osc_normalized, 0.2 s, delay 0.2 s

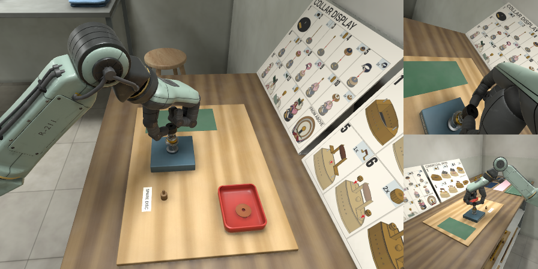R 774 122 87, 5 2 -100, 90 43 5, 9, tips 23 36 129, 24 73 130, 8 54 76, -14 51 67. Camera 686 -341 480, 24 72 -65, 96 -30 3

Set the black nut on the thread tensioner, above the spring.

[-0.012, -0.008, 0.000, -0.007, -0.001, -0.410, 1.00, 0.000, 0.000, 0.000, 0.000, 0.000, 0.000, 0.000, 0.000, 0.000, 0.000, 0.000, 0.000]
